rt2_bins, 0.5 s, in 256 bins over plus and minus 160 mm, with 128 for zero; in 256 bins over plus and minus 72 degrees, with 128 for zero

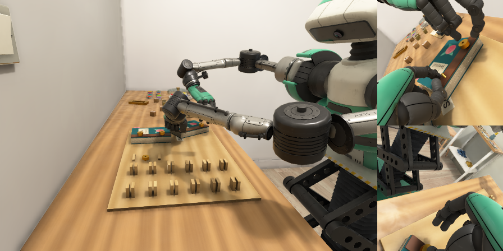R 454 -279 70, -3 7 -100, -59 81 7, 30, tips 15 24 124, 24 69 126, 6 70 125, -10 40 66, -21 39 59. L 563 -204 23, -2 -26 -96, 6 96 -26, 0, tips 33 -78 95, 29 -110 121, 5 -40 64, -10 -37 58, -22 -38 54. Base. Camera 626 559 330, -12 -94 -32, -99 11 3

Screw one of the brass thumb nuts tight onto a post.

0 135 119 126 128 128 165 174 128 128 128 128 128 128 128 128 128 128 128 128 128 128 128 128 128 128 128 128 128 255 128 128 128 128 128 128 128 128 128 128 128 128 128 128 128 128 128 128
